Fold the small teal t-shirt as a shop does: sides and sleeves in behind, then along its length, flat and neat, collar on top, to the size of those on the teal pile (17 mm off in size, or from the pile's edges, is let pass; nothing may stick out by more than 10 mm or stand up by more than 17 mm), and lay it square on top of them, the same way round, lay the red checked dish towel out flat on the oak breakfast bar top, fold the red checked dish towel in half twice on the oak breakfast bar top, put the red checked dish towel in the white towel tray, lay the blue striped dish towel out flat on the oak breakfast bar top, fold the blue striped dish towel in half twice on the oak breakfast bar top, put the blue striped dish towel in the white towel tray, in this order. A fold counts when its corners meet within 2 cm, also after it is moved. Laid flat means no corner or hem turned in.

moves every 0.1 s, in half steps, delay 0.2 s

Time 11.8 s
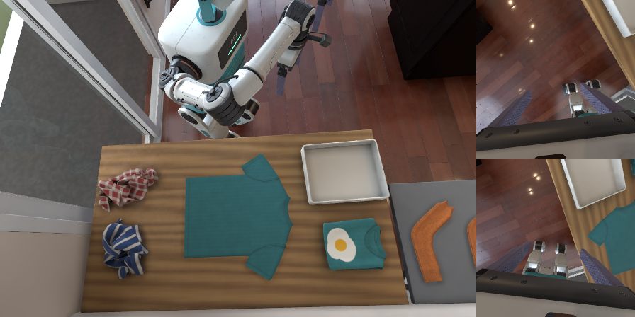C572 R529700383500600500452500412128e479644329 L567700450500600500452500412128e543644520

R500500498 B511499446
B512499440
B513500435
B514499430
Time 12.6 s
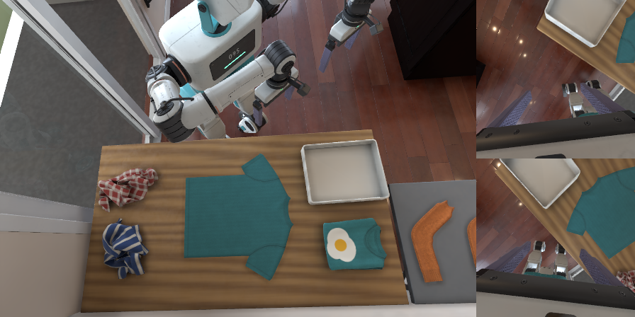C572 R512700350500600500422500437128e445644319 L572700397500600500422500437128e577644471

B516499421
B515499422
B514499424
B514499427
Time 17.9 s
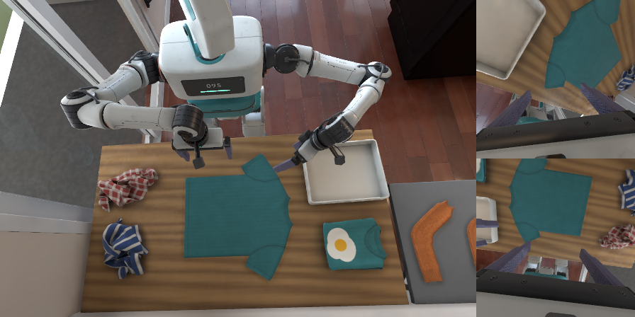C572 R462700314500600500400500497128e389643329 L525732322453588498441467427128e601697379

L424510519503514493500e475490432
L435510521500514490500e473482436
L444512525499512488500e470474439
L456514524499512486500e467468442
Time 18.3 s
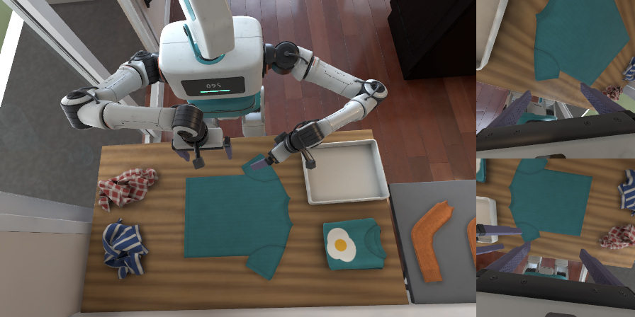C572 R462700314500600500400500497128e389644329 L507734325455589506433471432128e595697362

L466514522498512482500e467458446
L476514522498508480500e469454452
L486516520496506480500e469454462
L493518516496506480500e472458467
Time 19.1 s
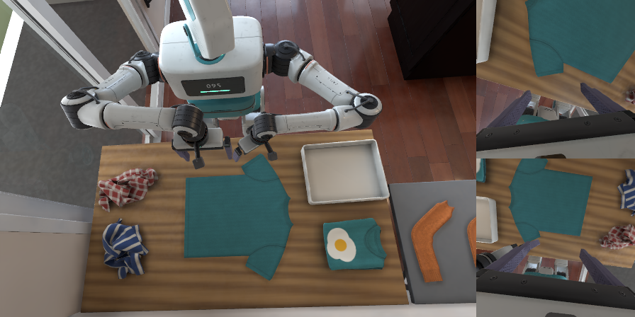C572 R462700314500600500400500497128e389644329 L495741334482598506418489444128e581680341

L513510503495502487500e479468490
L513506501495500489500e480476492
L510504500496500491500e487478495
L508504500498500492500e491484496
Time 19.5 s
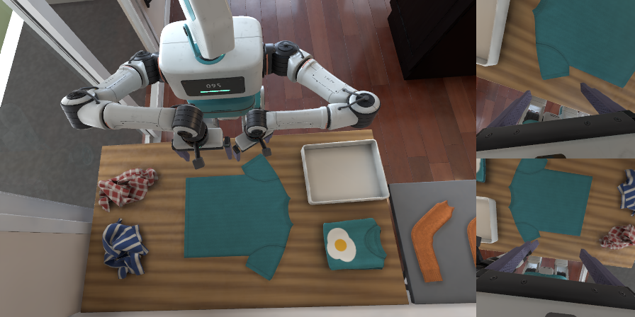C572 R462700314500600500400500497128e389644329 L497744335494600502417496445128e576671338

Le493490497
hold
L500500500
hold
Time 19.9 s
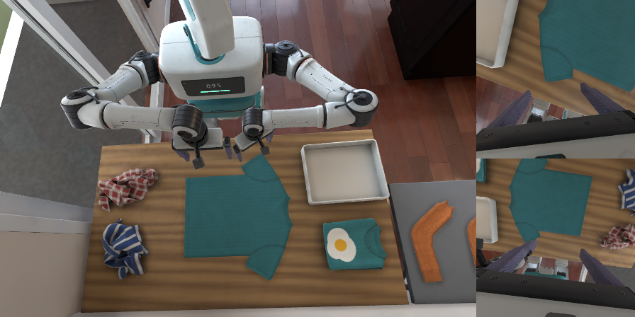C572 R462700314500600500400500497128e389644329 L499745335500600500416500445128e573668337

hold
R482530500500500500489 L500510500500500500491
R463562500500500500478 L500520500500500500482
R457572499 L500524500
R459570499500500500467 L500524500500500500475
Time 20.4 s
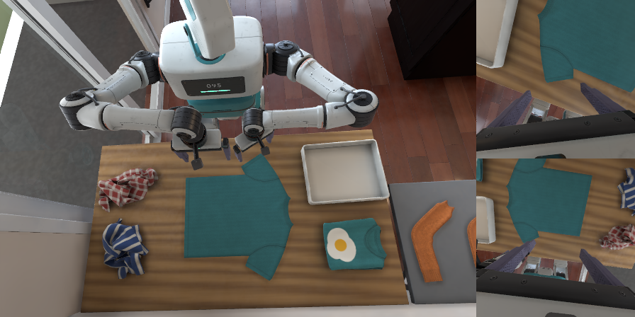C572 R459704314500600500400500497128e387645329 L499746335500600500417500445128e573668337

R459570499 L500524500
R459570499500500500489e460530503 L500524500500502500491
R457570499e461526507 L500524500
R457570499500498500488e462534504 L500522500498500500491
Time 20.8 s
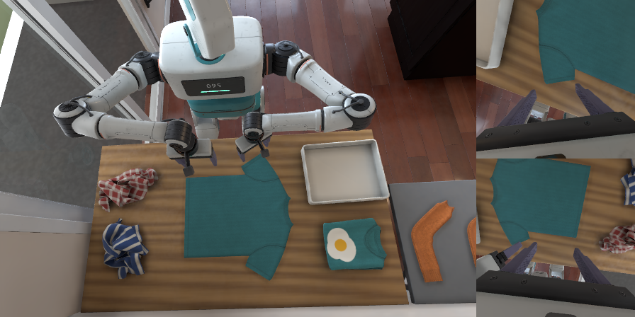C572 R450720313500600500400500497085e377653328 L499752335500600500416500445093e573671336

R459570499 L500522500
R459570499500500500489 L500524500500500498492
R459568499 L500524500
R459568501500500502489 L500522500500500500491
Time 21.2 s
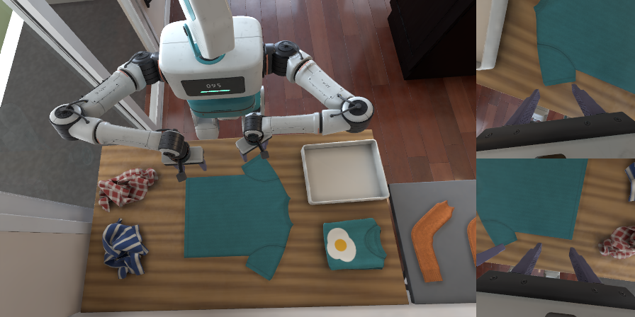C572 R441736313500600500400500496062e368661329 L499757335500600500416500445076e573674335

R459570501 L500522500
R461568499500500500497e472530512 L500524500500500500491
R475560499 L500524500
R492552500500500500496 L500522500500500500491
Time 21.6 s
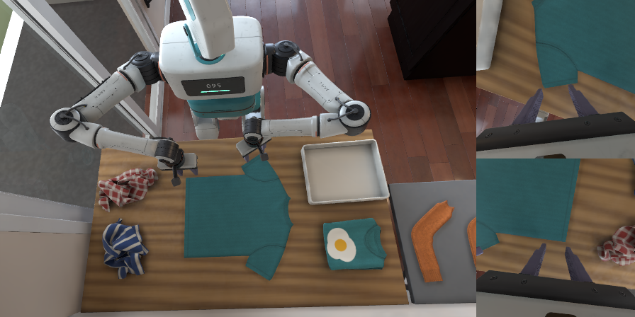C572 R430754313500600500400500496047e359671332 L499763335500600500416500446058e572678334

R500548500 L502522500
R502546500500500500497 L500524500500500500491
R500548500 L500524498
R500544500 L500522500
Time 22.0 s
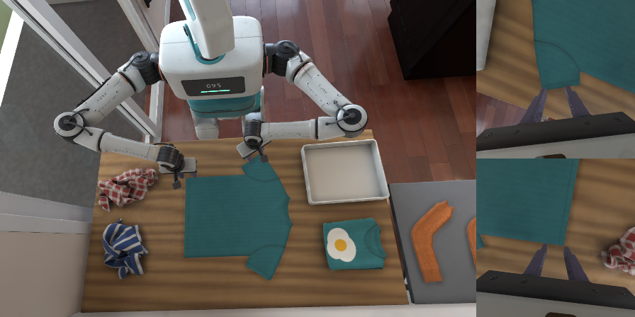C572 R429765313500600501400500496040e359676331 L499768335500600500416500446040e571681333

R500526500 L500512502
L500504500
R500500500 L500500500
hold
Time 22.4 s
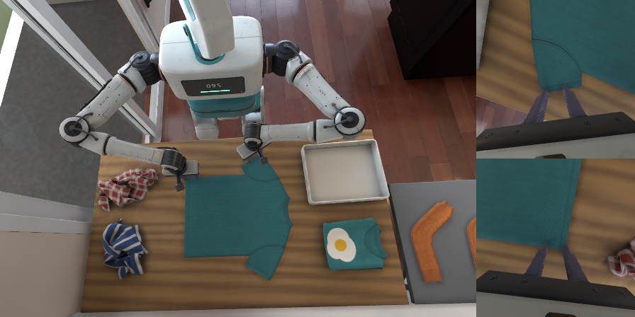C572 R429771313500600500400500496040e360680330 L499771335501600500416500446040e571683333

L500500500
R502506500 L500504500e498494498
R504510499 L500510500
R504512499498500500500 L500512498
R502512500 L500512500
R502512500 L500512500
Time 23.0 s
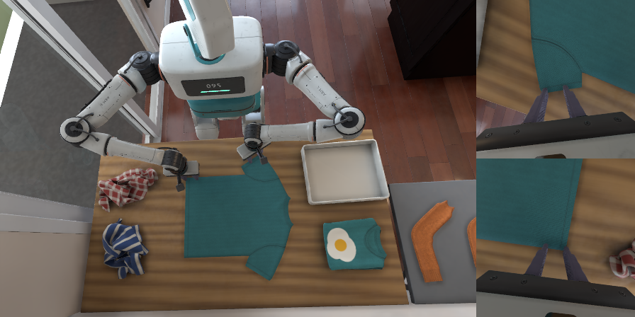C572 R430772313500600501400500496040e361680329 L499772335500600500416500446040e570682332

R503512497 L500512498498498502500
hold
R502508500 L502506500500500500500
hold
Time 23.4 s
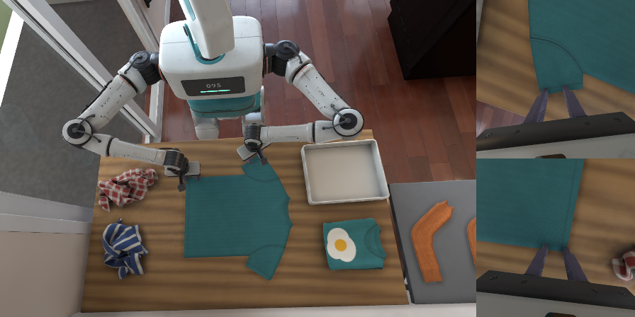C572 R430774313500600499400500496040e361681329 L499774335500600499416500445040e570684332

hold
R500508500502500500493 L500508500502500500494
R502510500 L500508498
R506510501502500500490 L500508498502500500490
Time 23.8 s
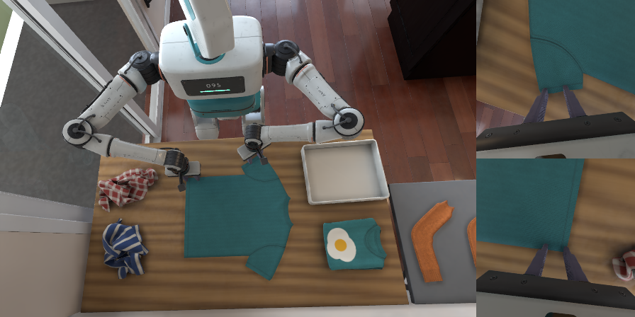C572 R430774313500600499400500496040e362681329 L499774335500600499416500445040e570684332

R508510500502500500490 L497510497500500500490
R509510502502500498490e505500497 L497510495500500500490
R509510502e505498497
R507510503502500500490 L497508497
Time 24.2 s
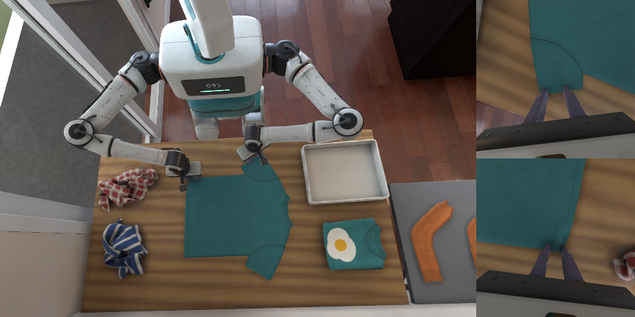C572 R432774313500600499400500496021e363681328 L499774335500600500416500445039e570684332

R507510503504500499490 L497510497500500500490
R507510503504498499497 L497510497500500500490
R509510502 L497508497502498500490
R509510502 L497508497502498500490
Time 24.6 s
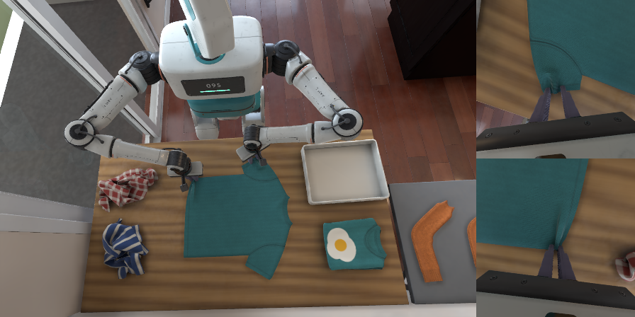C572 R433774313500600500400500496007e364681327 L498774334500600500416500445020e569684331

R509510502 L498510498500500500492
R507510503 L498510498500500500495
hold
hold
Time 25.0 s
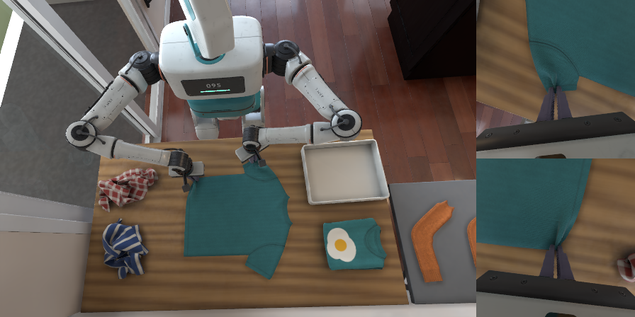C572 R434774313500600500400500496007e366681326 L497774333500600500416500445004e569684331

hold
R502500498504500499500 L500488492502508502500
R501490496508500498500 L500466484504514501500
R502482491508500500495 L502454479502516502500
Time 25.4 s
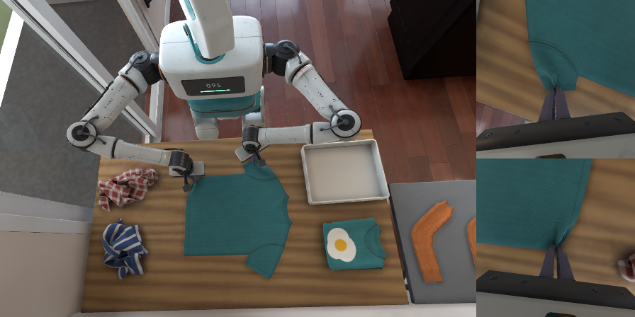C572 R435774313500600500400500496007e366681326 L497774333500600500416500446004e568684331

R502476489506500501500 L501452477502516500500
R501476487506500501500 L502454473504516499500
R499480486508500500500 L501456469504516499500
R499482486508500500500 L501458467502514502500
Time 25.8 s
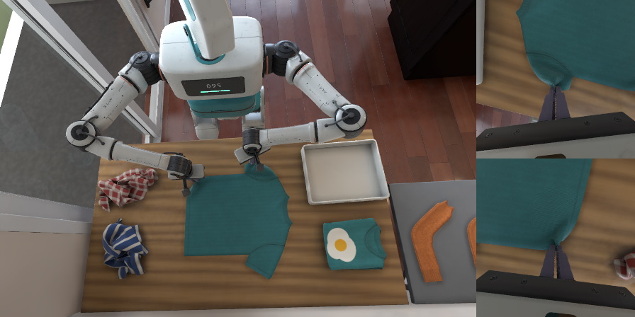C572 R435770311500600506400500496005e366680326 L497764328500600503410501456004e570679332

R500482484506500501500 L503462467502516502500
R500482484506500501500 L502464463502516500500
R500484482506500501500 L501468459502516500500e489480496
R500486482506500501500 L501472459502516500500
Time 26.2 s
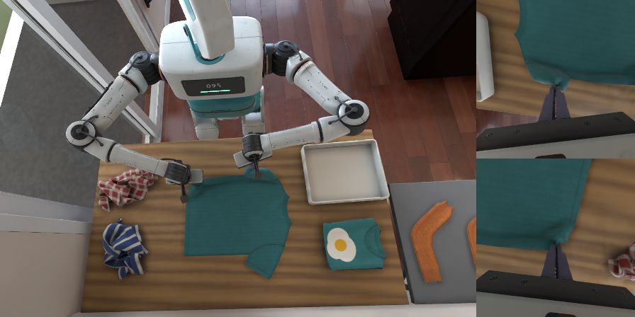C572 R435766308499599512400500496003e367678325 L498755321500600505405502468004e570675333

R500488482506500501500 L503476456502514500500
R502490479506500501500 L502480454504514501500
R502492479506500501500 L504484454502516502500
R502496479506500499500 L502490454502516500500
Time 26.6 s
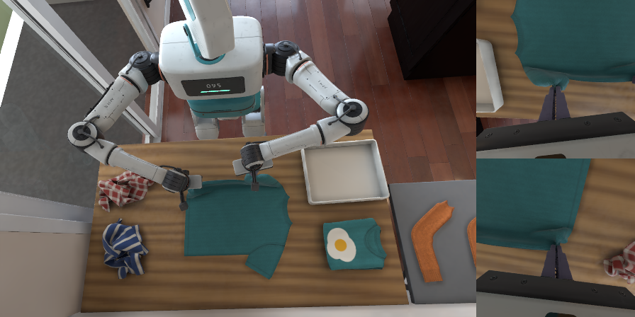C572 R435763304499599517400500496003e369678324 L498749311501600507402502479004e568672332

R502496479508500498500 L502494452502516500500
R499498478506500501500 L501498451502516500500
R500502480506500501500 L504502452502516500500
R500504480506500501500 L502506454502516500500
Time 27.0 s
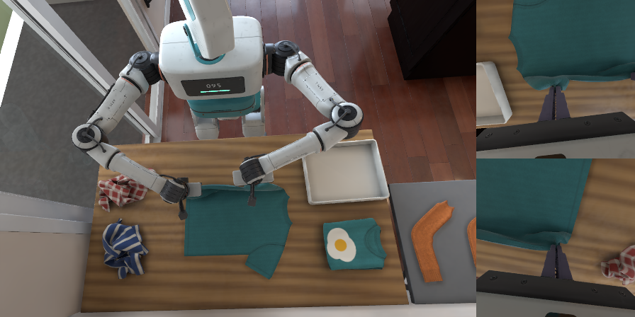C572 R435761299500597522400501496003e372679323 L498746301501600510400502491004e564672330

R500504480506500501500 L502512454502516500500
R502506479506500501500 L502516452500514502500
R500510482506500501500 L502520454500514502500
R502512481506500501500 L503526456502516500500
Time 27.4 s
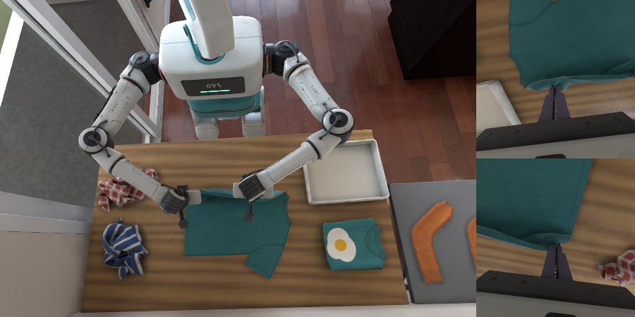C572 R435762294499596528400500496003e378681320 L499749289502599512400502505004e558676326

R500512482506500501500 L501528459502516500500
R500514484506500501500 L502532463502516500500
R500516484506500501500 L502536465502516500500
R501518485506500501500 L501540467500516500500
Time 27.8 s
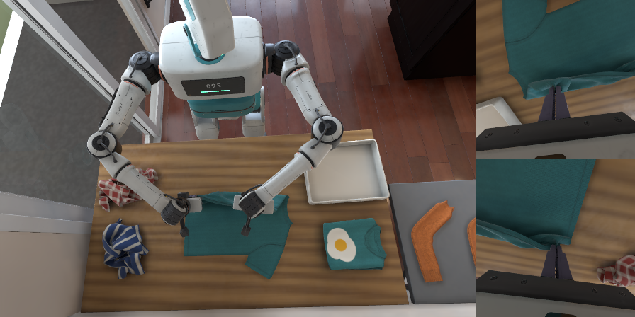C572 R435765290499594533400501496003e383685318 L499755280504599514401501517004e550680323

R501518487506500501500 L501538469500514500500
R500510492 L500522484500508500500
L499508496
L500500500
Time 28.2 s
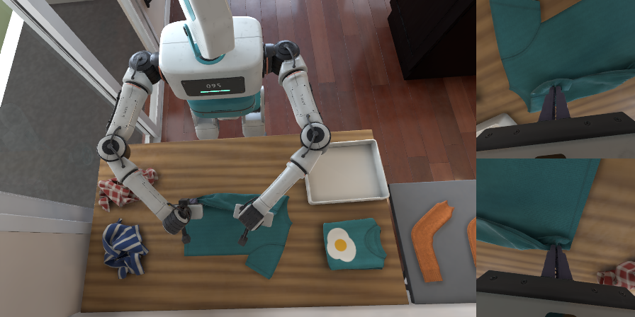C572 R435768287499593538400501496003e388687317 L499762274505599515404501526004e545684321

hold
hold
hold
R498494509498500500500 L500482516498496500500
R498488517496500499500 L500466535498492500500
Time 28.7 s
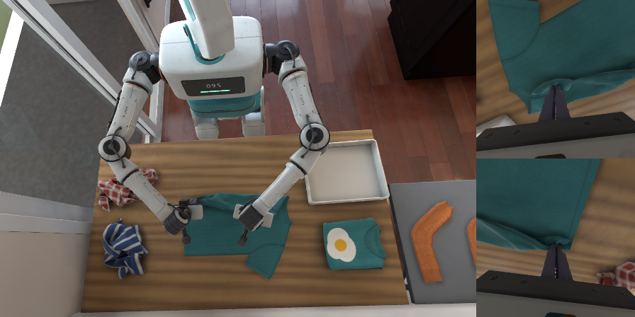C572 R435768287499593537400500496003e388688317 L499762274505599514404501527004e545685321

R498484521494500499500e473476508 L499460543498490502500e540470514
R498484519494500499500 L497460544497488503500e538470514
R498484519496500499500 L497460544496488501500e534474515
R498484519496502499500 L497460544498488500500e530476516
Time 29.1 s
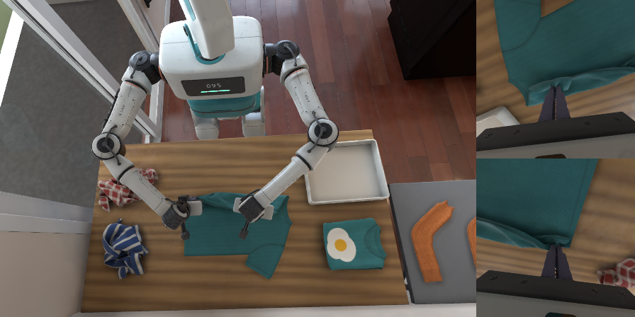C572 R435766290499594534400500496003e384685318 L499756280504599513402501522004e551680323

R498484521496500499500 L499460541498488502500e528476516
R500484520494500499500 L499460541498488502500
R500484518494500499500 L499462543498490500500
R498488521496500501500 L497466544498490500500
